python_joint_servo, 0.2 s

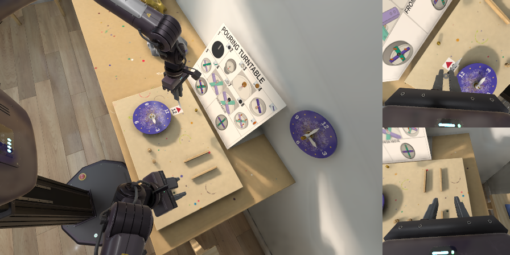R joints 69 74 -98 135 -40 -52 -55, 431 -220 124, 61 1 -79, 2 -100 0, 39. L joints 97 24 -119 77 -57 16 -92, 574 118 107, 4 -15 -99, -84 -53 5, 13. Torso joints 789. Base. Camera 390 -301 767, 24 36 -90, 91 -42 7
right.servo_j([1.211, 1.291, -1.713, 2.354, -0.703, -0.910, -0.952])
right.gripper.move(0.039)
left.servo_j([1.700, 0.425, -2.077, 1.335, -0.998, 0.274, -1.610])
left.gripper.move(0.013)
torso.move(0.789)
base.move(0.000, 0.000, 0.000)

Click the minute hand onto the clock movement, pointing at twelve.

left.servo_j([1.674, 0.468, -1.999, 1.484, -1.081, 0.086, -1.188])
left.gripper.move(0.000)
